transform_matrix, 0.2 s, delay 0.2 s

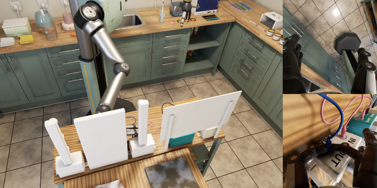R 523 -590 38, 71 31 -63, 48 45 76, 5, tips 0 -14 128, 23 78 145, 0 9 130, -23 78 145. L 500 420 275, 0 0 -100, 0 -100 0, 126, tips 0 76 145, 23 -74 147, 0 -74 147, -23 -74 147. Base. Camera 788 -1162 994, -27 67 -70, 92 39 1
right matrix: -0.516 0.478 0.711 0.523 0.839 0.449 0.307 -0.590 -0.172 0.755 -0.633 0.038; gripper: 0.005; thumb: 0.000 -0.014 0.128; index: 0.023 0.078 0.145; middle: 0.000 0.009 0.130; ring: -0.023 0.078 0.145
left matrix: 1.000 0.000 -0.001 0.500 0.000 -1.000 -0.003 0.420 -0.001 0.003 -1.000 0.275; gripper: 0.126; thumb: 0.000 0.076 0.145; index: 0.023 -0.074 0.147; middle: 0.000 -0.074 0.147; ring: -0.023 -0.074 0.147
base: 0.000 0.000 0.000

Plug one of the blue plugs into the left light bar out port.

right matrix: -0.513 0.477 0.713 0.523 0.839 0.454 0.300 -0.592 -0.181 0.752 -0.633 0.040; gripper: 0.000; thumb: 0.000 -0.015 0.128; middle: 0.000 0.008 0.130; ring: -0.023 0.077 0.145
left matrix: 1.000 0.000 -0.001 0.501 0.000 -1.000 -0.001 0.418 -0.001 0.001 -1.000 0.275
